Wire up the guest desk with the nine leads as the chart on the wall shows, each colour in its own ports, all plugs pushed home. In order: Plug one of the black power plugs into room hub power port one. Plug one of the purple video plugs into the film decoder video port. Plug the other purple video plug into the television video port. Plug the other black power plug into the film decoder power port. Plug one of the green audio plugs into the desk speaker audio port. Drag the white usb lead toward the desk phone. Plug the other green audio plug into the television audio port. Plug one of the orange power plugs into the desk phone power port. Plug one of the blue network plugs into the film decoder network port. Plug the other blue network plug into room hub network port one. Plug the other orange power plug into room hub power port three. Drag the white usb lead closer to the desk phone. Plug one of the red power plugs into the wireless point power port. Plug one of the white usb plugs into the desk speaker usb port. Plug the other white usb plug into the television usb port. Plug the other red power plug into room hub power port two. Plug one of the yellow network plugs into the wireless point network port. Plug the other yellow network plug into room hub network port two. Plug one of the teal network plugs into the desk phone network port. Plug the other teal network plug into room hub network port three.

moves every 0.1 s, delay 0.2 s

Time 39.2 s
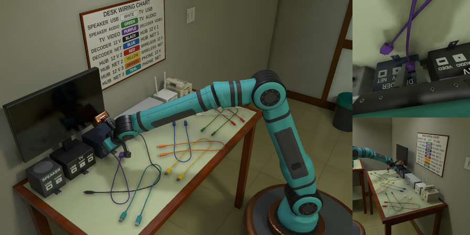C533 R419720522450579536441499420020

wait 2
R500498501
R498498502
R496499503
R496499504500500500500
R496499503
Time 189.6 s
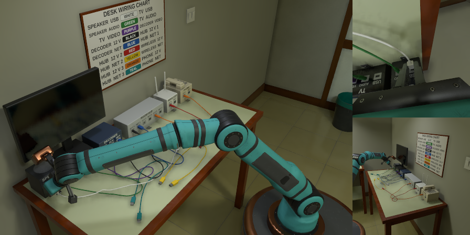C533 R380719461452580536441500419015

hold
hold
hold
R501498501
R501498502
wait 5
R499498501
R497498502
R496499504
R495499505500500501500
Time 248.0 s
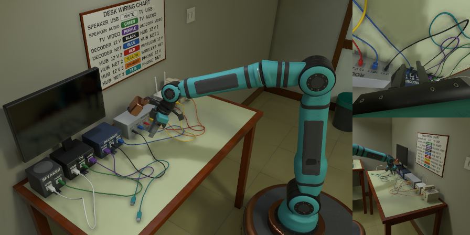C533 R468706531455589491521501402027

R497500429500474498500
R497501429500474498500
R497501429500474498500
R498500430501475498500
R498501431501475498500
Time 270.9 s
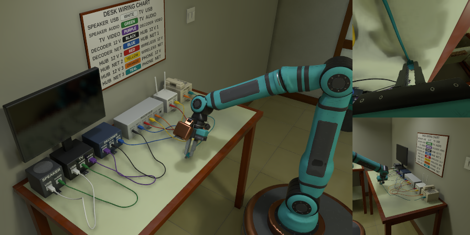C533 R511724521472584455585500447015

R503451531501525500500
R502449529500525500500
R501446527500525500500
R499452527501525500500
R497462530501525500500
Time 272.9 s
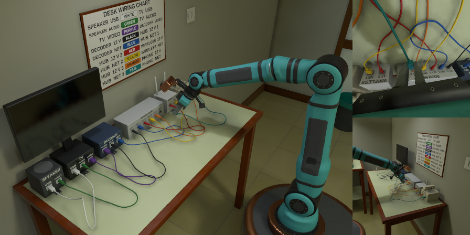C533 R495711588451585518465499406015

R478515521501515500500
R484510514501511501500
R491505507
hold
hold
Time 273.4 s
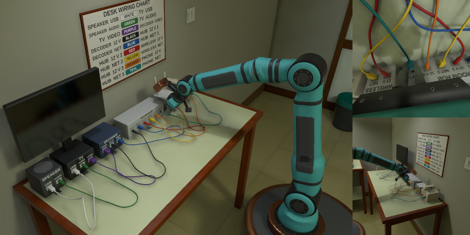C533 R485719599457585530442500418015

hold
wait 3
R500498500
R498498501
R496498503
R495499503
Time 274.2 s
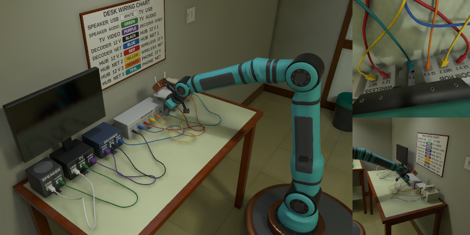C533 R484719600457585532441500420015

R494499504
R495499504
R495499504
R495498504
R494498504
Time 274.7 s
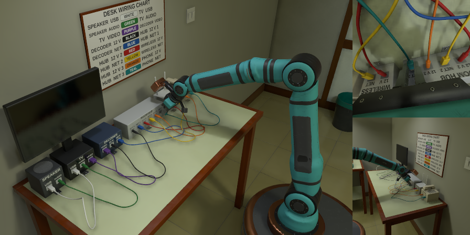C533 R481719602457585532441500420015

R494498504
R493498505
R493498505
R493498505
hold
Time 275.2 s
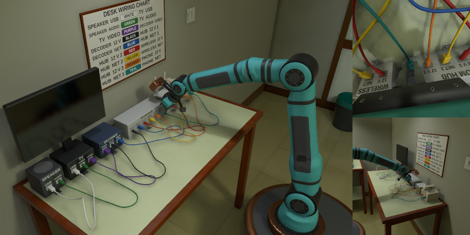C533 R480719603458585531441500420015

R498498501
R500498500
R501498499
hold
hold
R501498499501500501516
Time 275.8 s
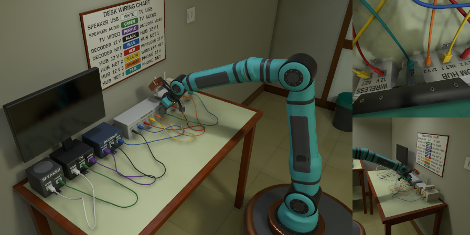C533 R479719604458585531441500420015

hold
hold
R501498499500500500500
hold
R504491498
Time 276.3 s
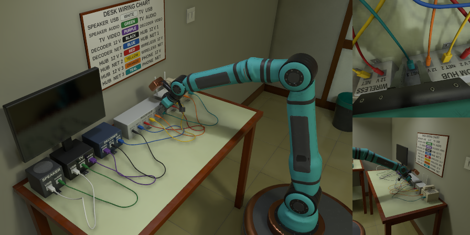C533 R479719604457584532441500420031

R509483496499500499500
R519472493
R529466491499500498500
R541467491498500498500
R551470491498500497500
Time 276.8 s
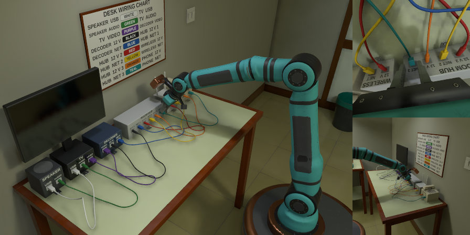C533 R482714602458585531441500420031

R558477492
R562482492499500497500
R565488493499500498500
R566492494498500498500
R566494495498500498500
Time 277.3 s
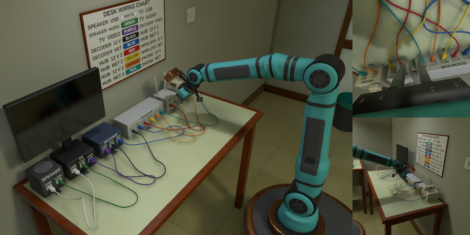C533 R503704599460587529441500420031

R565494495498500497500
R561491496498500497500
R555489496498500497500
R543487496498500497500
R531485497498500497500
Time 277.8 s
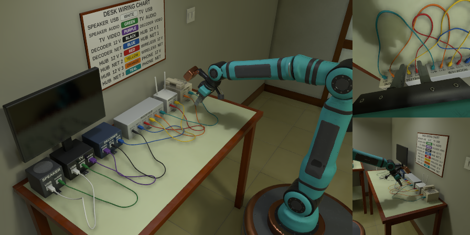C533 R528702598463589527441499419031

R519488498499500497500
R510492499
hold
hold
hold
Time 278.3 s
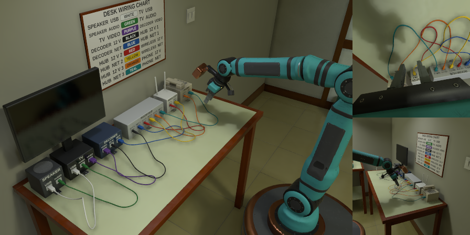C533 R538698597466590525441500419031

hold
hold
hold
hold
hold
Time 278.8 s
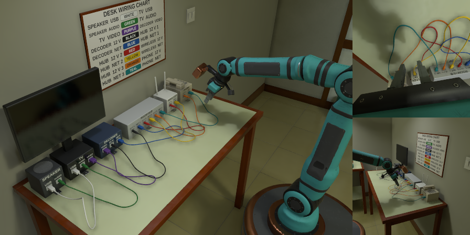C533 R539698597466591525441500419031

hold
hold
hold
hold
hold
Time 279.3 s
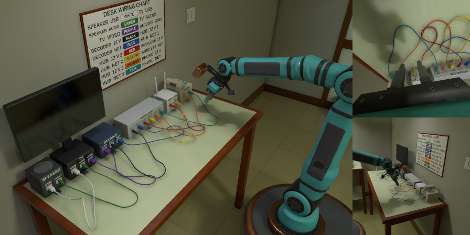C533 R539698597466591525441500419031

done
